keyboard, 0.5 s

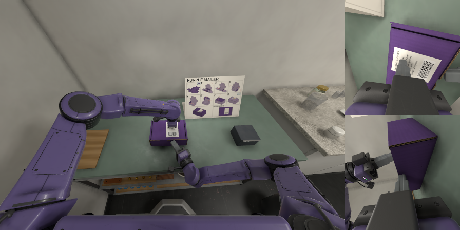R 5 615 322, -47 10 88, 5 100 -8, 0. L -5 593 440, -1 96 28, 4 28 -96, 0. Base. Head 0 49. Camera 1536, 0 75 66, 100 0 0

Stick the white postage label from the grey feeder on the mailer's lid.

L> d1 s29 k4
